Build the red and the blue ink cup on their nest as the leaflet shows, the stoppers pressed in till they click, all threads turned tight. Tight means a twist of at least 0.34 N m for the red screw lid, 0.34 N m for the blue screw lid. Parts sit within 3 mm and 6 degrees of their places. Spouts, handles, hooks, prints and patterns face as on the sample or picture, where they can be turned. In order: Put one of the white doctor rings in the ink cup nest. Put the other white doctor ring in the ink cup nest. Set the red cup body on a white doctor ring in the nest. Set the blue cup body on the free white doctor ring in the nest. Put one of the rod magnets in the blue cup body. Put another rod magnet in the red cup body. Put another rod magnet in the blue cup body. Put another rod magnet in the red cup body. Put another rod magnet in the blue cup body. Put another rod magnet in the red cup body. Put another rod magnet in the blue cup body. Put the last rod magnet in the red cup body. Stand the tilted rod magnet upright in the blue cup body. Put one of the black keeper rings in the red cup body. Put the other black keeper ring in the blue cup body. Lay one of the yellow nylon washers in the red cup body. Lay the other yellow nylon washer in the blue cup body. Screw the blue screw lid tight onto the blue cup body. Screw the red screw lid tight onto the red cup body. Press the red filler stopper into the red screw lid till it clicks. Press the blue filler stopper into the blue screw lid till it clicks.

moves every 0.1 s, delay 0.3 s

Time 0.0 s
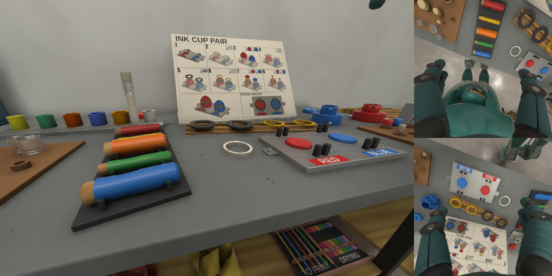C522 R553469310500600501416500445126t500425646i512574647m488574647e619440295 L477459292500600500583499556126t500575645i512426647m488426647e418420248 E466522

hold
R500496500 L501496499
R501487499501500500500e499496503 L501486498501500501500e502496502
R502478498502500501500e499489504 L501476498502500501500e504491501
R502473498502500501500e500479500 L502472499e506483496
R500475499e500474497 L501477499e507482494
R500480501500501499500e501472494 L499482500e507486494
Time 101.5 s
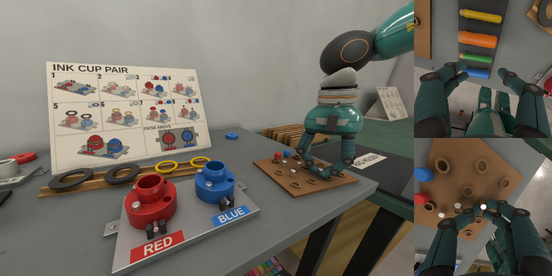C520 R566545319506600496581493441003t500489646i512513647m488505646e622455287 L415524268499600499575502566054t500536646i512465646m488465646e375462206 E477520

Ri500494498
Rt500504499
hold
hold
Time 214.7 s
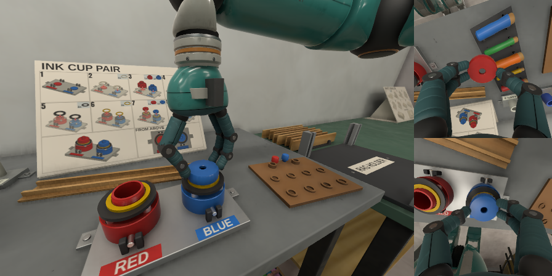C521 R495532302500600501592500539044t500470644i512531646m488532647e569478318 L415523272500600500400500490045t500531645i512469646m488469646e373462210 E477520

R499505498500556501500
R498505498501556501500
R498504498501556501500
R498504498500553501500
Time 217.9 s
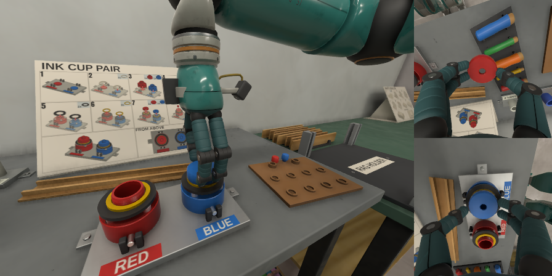C521 R495531302500600500560500420052t500465644i512535646m488534647e568480318 L415522272500600500400500490045t500531645i512469646m488469646e373462210 E477520

R500500499499441499500e501494500
R500500499499441500500
R501500500499441500500
R502501500499440499500
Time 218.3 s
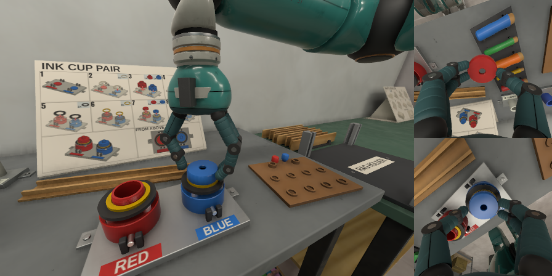C521 R495532302500600500600500497054t500464645i512535646m488535646e568478318 L415523272500600500400500490045t500531645i512469646m488469646e373462210 E477520

R501500500499441499500
R500500500499441499500
R501500500499441499500
R501500500499441500500
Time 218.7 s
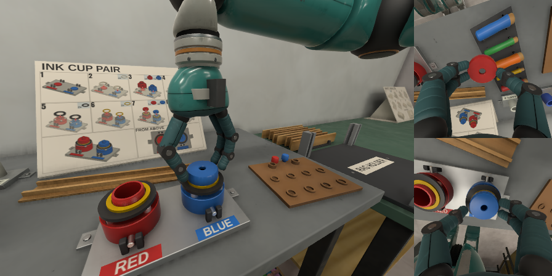C521 R496532302500600500565500576054t500464645i512536646m488535646e569477318 L415523272500600500400500490045t500531645i512469646m488469646e373462210 E477520

R501500501499441500500
R500501501499441499500
R500500501499441499500e500495501
R500500501499440499500
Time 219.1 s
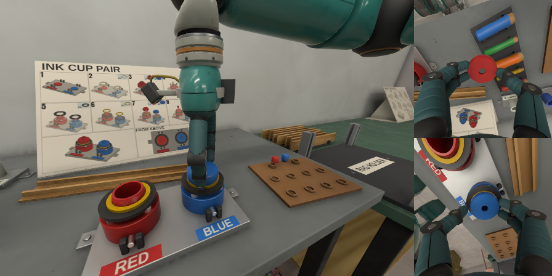C521 R496532302500600500482500598054t500464645i512536646m488535647e570477318 L415523272500600500400500490045t500531645i512469646m488469646e373462210 E477520

R500500502499441499500
R500500501499441500500
R500500501499445500500
R500500500500465500500
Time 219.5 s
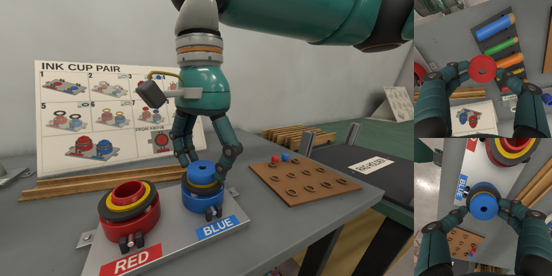C521 R496532302500600500412500547054t500464645i512535646m488535647e569475319 L415523272500600500400500490045t500531645i512469646m488469646e373462210 E477520

R499500500
hold
hold
Rt500504500i500496500m500496500
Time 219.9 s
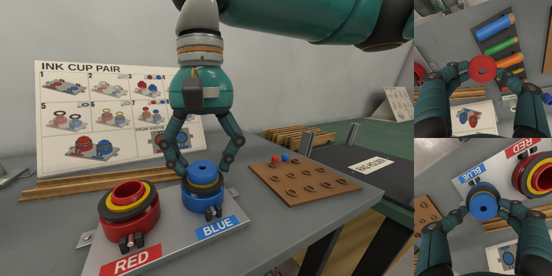C521 R496532302500600500400500496054t500464645i512535646m488535647e570475319 L415523272500600500400500490045t500531645i512469646m488469646e373462210 E477520

R500500500500501500500t500505500i500495500m500495500
Rt500505500m500495500
Rt500499500i500495500m500495500
Rt500506499
R500501500500503500500t500520495i500487497m500486497
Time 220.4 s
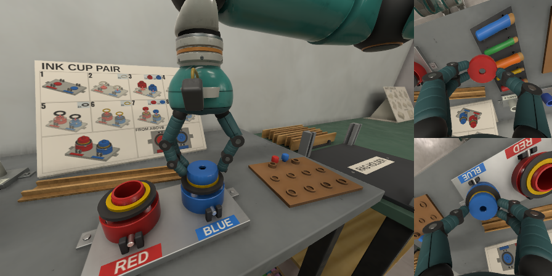C521 R496532303500600500400500497049t500466646i512532646m488532647e570475319 L415523272500600500400500490045t500531645i512469646m488469646e373462210 E477520

R500503500500516500500t500532489i500479494m500478494
R501505500500531500500t500534486i500475492m500475492
R500505499500538500500t500535486i500474492m500474491
R500505499500540500500t500534487
R500505499501540500500t500533487
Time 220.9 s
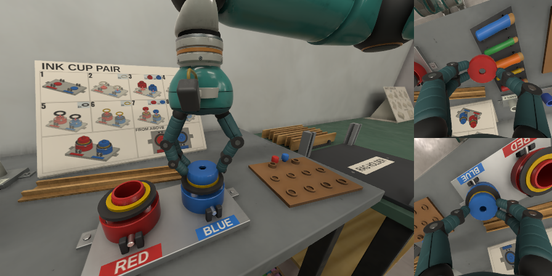C521 R496532303500600500401500514045t500468645i512530646m488530646e570475319 L415523272500600500400500490045t500531645i512469646m488469646e373462210 E477520

R500504499501541500500e500500500
R500504499500541500500
R500505499500541500500
R500505499500541500500
